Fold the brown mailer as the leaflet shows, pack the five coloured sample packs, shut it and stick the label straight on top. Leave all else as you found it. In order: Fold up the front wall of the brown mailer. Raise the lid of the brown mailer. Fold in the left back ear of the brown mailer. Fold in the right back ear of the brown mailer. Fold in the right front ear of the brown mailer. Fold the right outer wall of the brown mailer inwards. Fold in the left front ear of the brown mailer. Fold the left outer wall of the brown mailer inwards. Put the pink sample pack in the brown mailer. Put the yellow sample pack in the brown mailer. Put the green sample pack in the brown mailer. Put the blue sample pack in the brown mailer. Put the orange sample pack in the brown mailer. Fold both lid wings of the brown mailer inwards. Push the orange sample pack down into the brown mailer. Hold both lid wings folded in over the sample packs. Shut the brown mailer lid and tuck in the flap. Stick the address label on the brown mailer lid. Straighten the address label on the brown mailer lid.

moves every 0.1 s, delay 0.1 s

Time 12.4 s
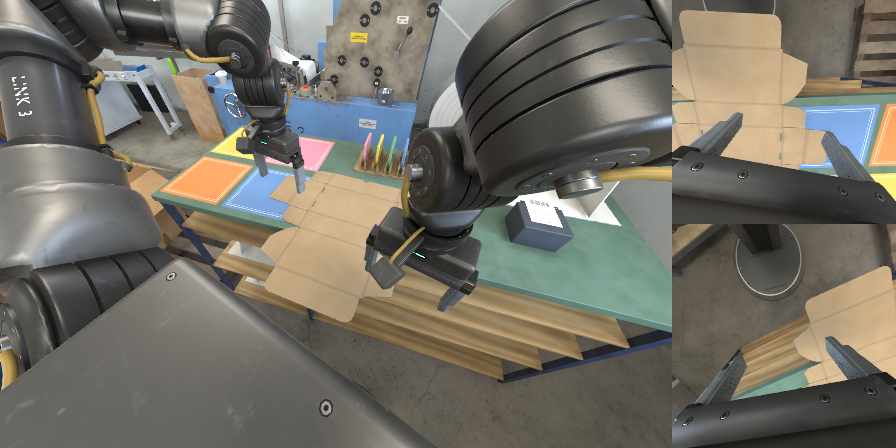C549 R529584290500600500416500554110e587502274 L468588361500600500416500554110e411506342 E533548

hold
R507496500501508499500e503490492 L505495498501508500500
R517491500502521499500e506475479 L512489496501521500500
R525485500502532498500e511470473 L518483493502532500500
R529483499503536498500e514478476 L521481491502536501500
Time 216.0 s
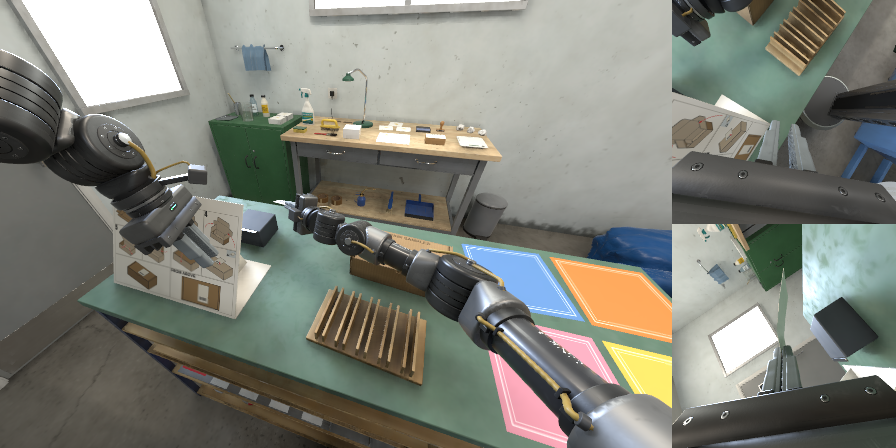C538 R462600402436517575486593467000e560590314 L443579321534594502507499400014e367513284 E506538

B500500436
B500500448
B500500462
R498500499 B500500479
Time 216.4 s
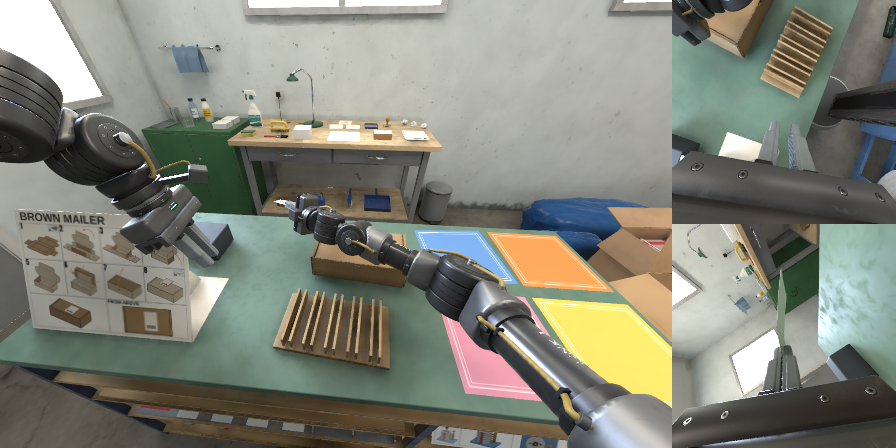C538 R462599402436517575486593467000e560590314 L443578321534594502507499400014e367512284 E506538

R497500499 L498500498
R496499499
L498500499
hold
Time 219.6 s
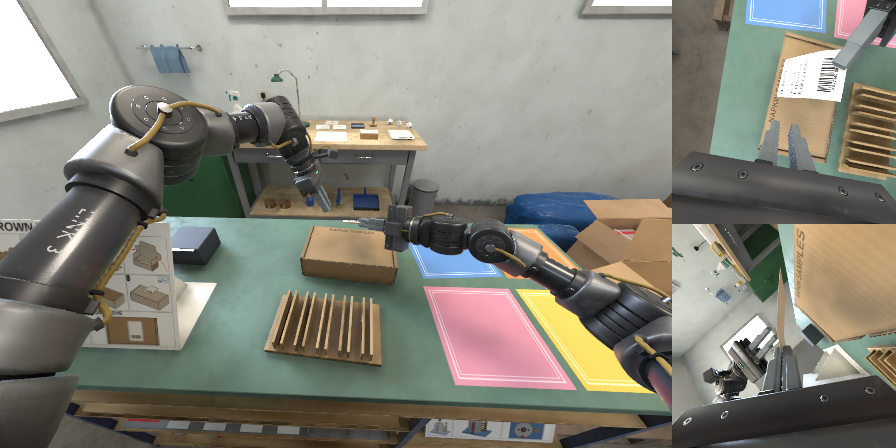C538 R518595372417523551494587450000e623588296 L495596389541591497488502401014e441526328 E506538

L502499500
L501500500
R501500500
hold
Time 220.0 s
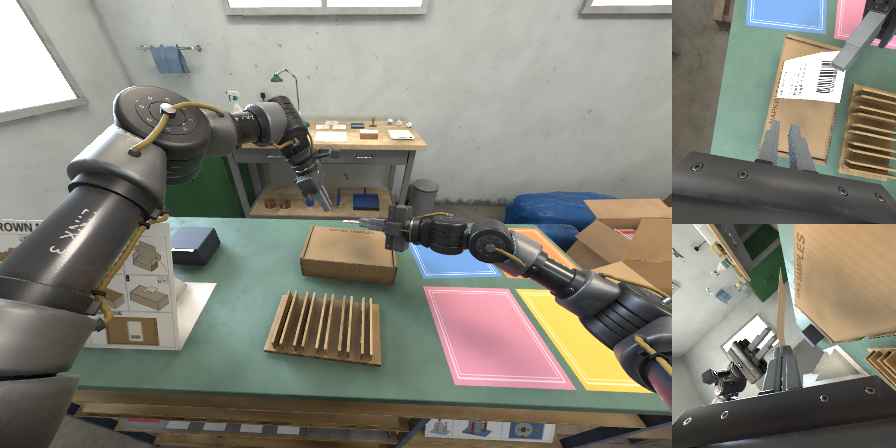C538 R518595373417523551494587450000e623588296 L496596390541591497488502401014e442526329 E506538

hold
R500511498
R500522496
R499527493e501512493
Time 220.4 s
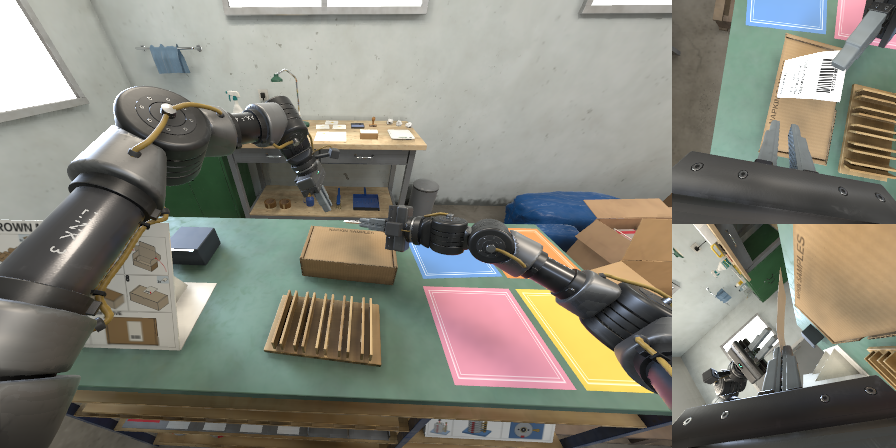C538 R519596373417523551494587451000e623588296 L496596390541591497488502401014e442526329 E506538

R499521492
R499518491
R499517491
R499518492
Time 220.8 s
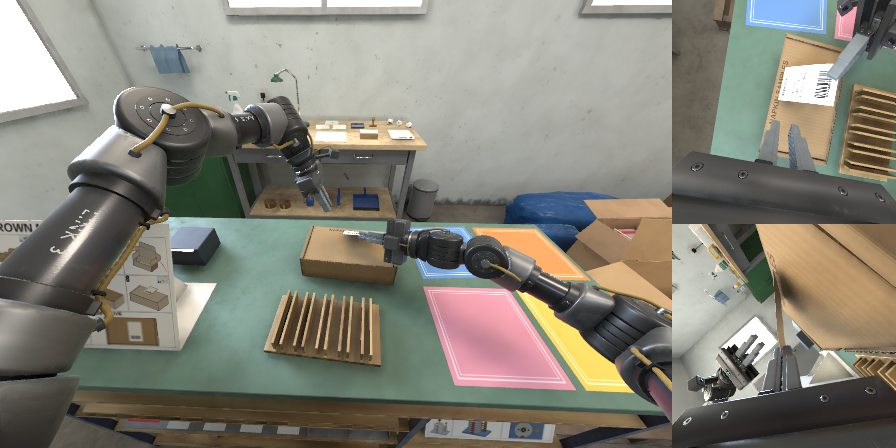C538 R518605370417523551494587450000e623593293 L496596390541591497488502401014e442526329 E506538

R499518493
R499519494
R499517494
R499512496
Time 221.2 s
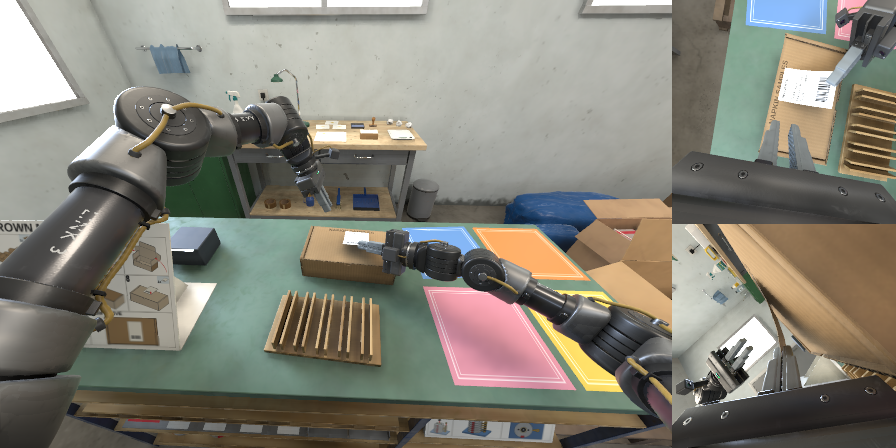C538 R518612367417524551494587450000e623597290 L496596390541591497488502401014e442526329 E506538

hold
hold
hold
L515508498
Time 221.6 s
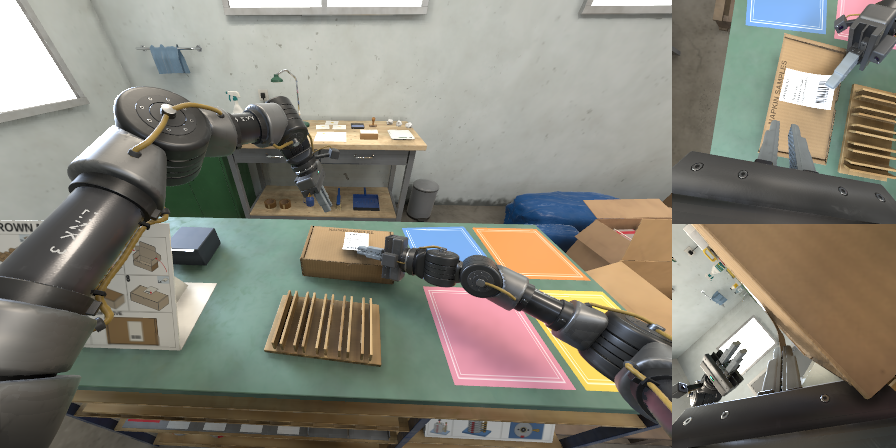C538 R518615366418524551494587450000e623599289 L496596390541591497488502401014e442526329 E506538

L530515497
L542521495499500500500
L543521496
L542522495
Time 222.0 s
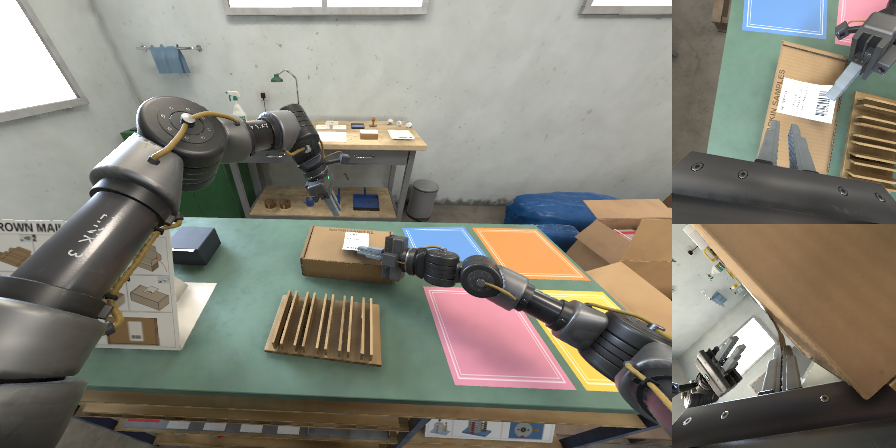C538 R518615366418524551494587450000e623599289 L505601389541591496488501401014e448530329 E506538

L538524496499499500500
L528531497
L516537498
L506531500
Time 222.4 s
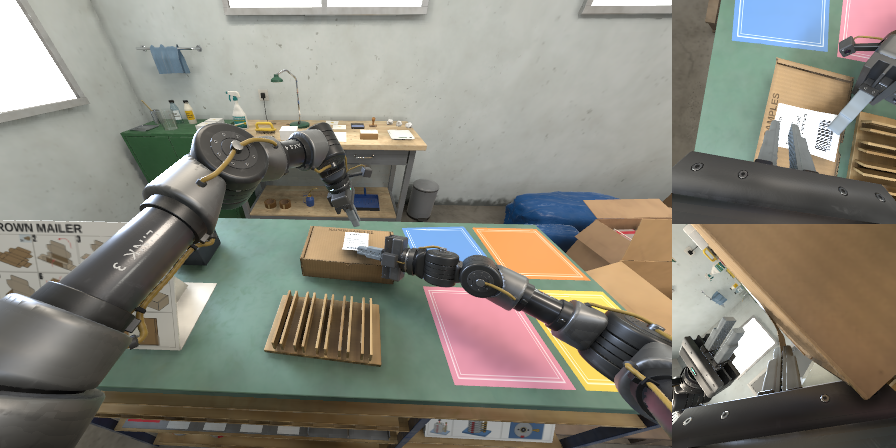C538 R518615366418524551494587450000e623599290 L519610387541591495489500401014e461538329 E506538

L501519500
L500511501500500500500
L500509500
L500506500
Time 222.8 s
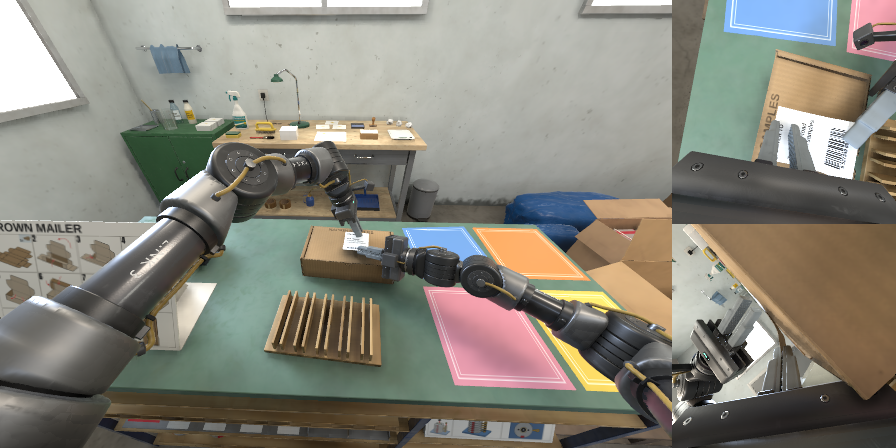C538 R518615366418524551494587450000e623599289 L520619387541591495489499401014e462544330 E506538

hold
hold
R500500500500499500514 L500504500
hold
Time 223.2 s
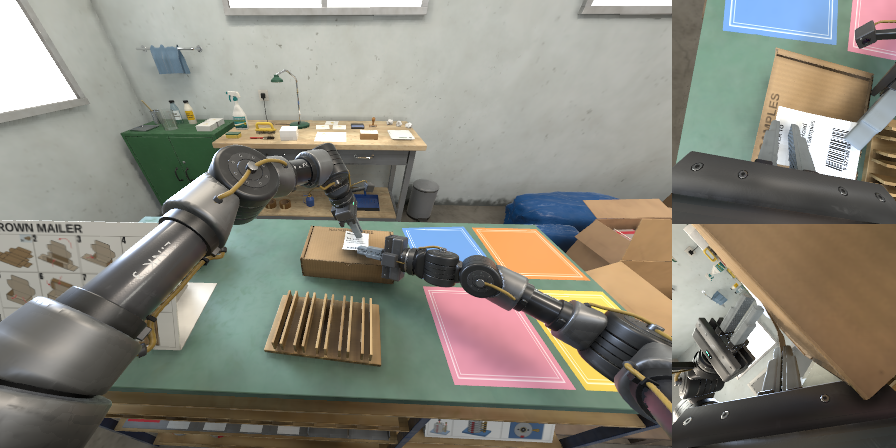C538 R518615366418524552494587450000e623599290 L521620387541591495489500401014e463545330 E506538

hold
hold
R500500500
R501496493
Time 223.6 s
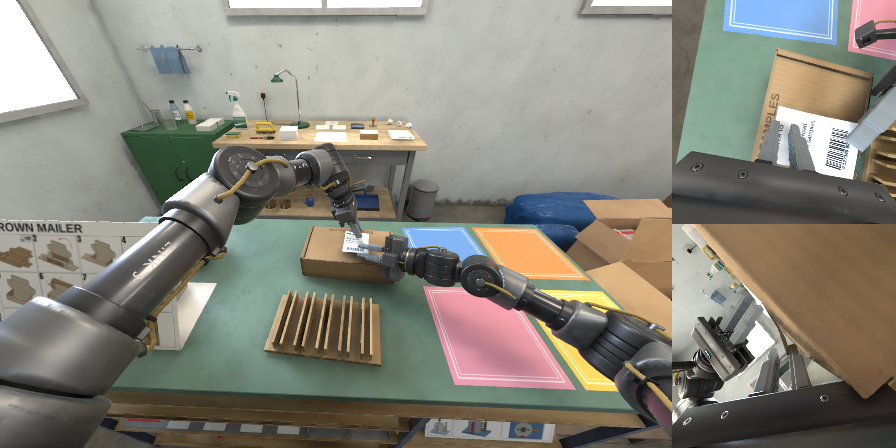C538 R518615366417524551494587450014e623599290 L521620387541591495489500401014e463545330 E506538

R502492483501500500500
R503494472504498496500
R503501467509495491500
R502507473518490482500
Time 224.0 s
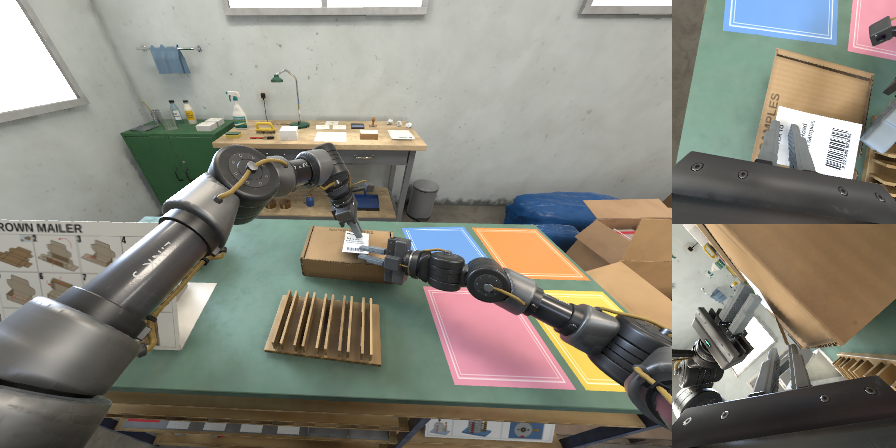C538 R519613361417524551496588452014e627599287 L521620387541591495489500401014e463545330 E506538

R502510482526486475500
R502511491531484471500
R502513493532483470500
R502514496532482469500e500479512
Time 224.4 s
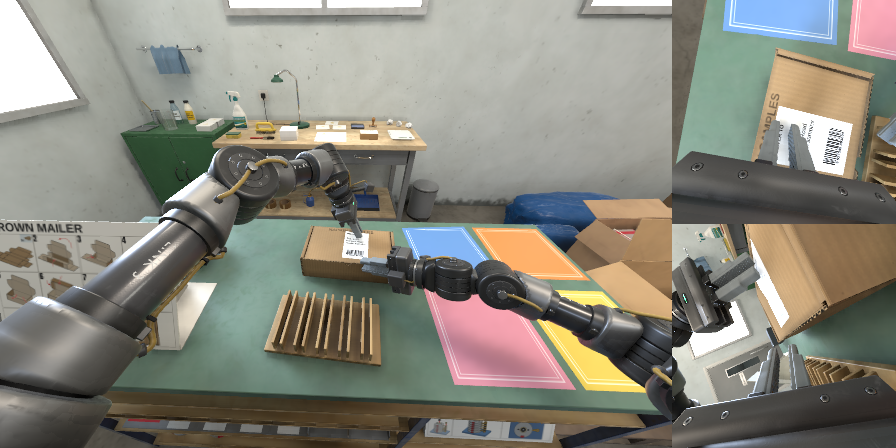C538 R519616352418533547527594482014e630594287 L521620387541591495489500401014e463545330 E506538

R502514498532482469500e498480513
R501515501532483469500e495483514
R501516502532483469486
R501516503532483469500
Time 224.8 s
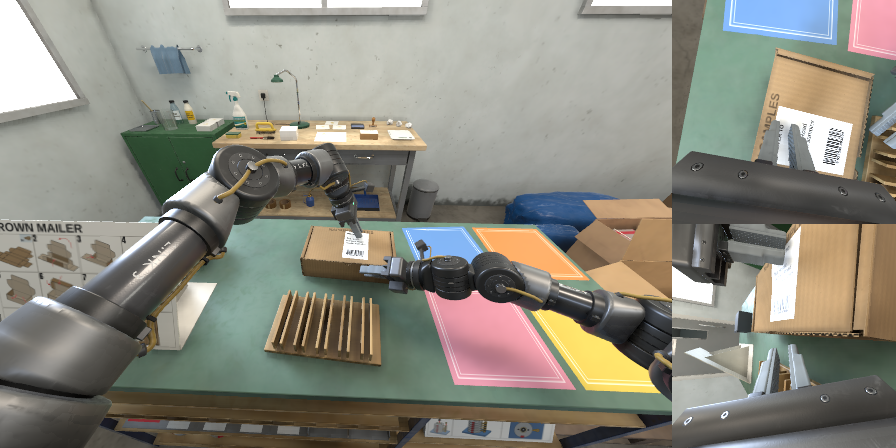C538 R520621351423546545561574529014e629587291 L521620387541591495489500401014e463545330 E506538

R500515503532483469500
R500516502532483470500
R500515504531484471500
R501511508521489480500 L500505500503500500500
